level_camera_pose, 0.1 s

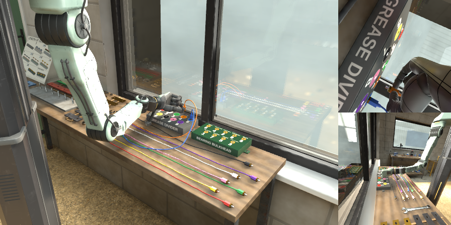R 82 655 1409, 97 24 0, 0 0 100, 1, tips 23 41 129, 25 67 131, 8 54 75, -14 52 67. Base. Camera 742, 0 44 90, 100 0 0
R521664602597524500500500600001t500500500i500500500m500500500r500500500 B500500500

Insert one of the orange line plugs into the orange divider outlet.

R521665602597523499501499600000t500509496i502490493r500500499
